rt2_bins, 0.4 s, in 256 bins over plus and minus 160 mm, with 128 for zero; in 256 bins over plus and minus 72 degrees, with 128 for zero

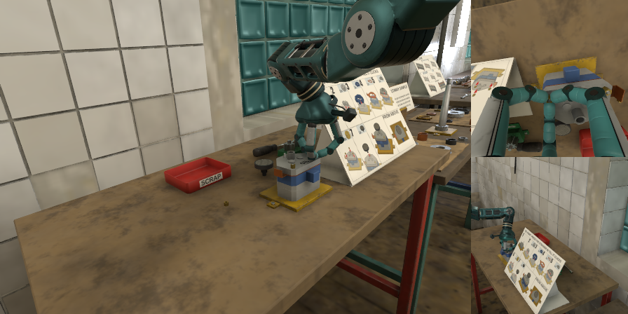R 518 -171 89, 0 1 -100, 53 85 1, 6, tips 0 -12 136, 9 5 136, -10 6 135. Base. Camera 70 353 346, 79 -51 -34, -56 -82 -8

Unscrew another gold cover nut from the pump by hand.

0 127 128 128 128 128 172 248 128 125 130 131 130 131 125 129 130 128 128 128
